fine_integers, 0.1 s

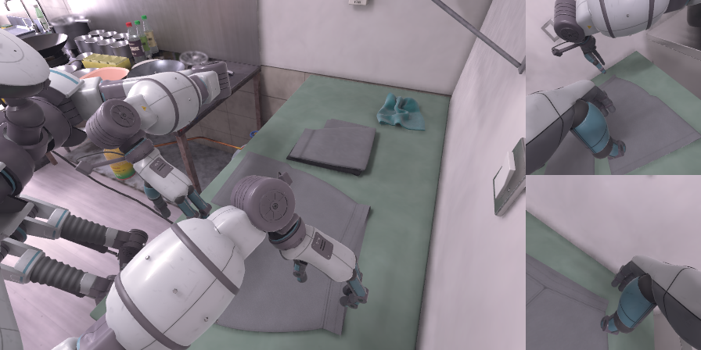R 871 -310 135, -1 0 -100, 92 -38 0, 71, tips 22 13 153, 30 105 155, 6 105 154. L 547 -159 166, 0 0 -100, -93 38 0, 69, tips 22 -14 153, 29 -103 154, 6 -104 154. Base. Camera 785 -590 697, -6 73 -68, 100 3 -5
87112,-31048,13463,-26113,-17453,103,7128,2157,1333,15337,2973,10522,15474,609,10479,15445,54715,-15876,16621,17554,-26043,-19,6884,2152,-1446,15295,2947,-10304,15444,617,-10436,15411,0,0,0

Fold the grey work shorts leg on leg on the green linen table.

87408,-31492,12123,-26125,-17456,69,6645,2155,1538,15332,2974,10244,15470,606,10278,15395,53224,-18239,15399,17526,-26033,8,6499,2143,-1545,15291,2947,-10137,15444,617,-10247,15422,-5,5,0
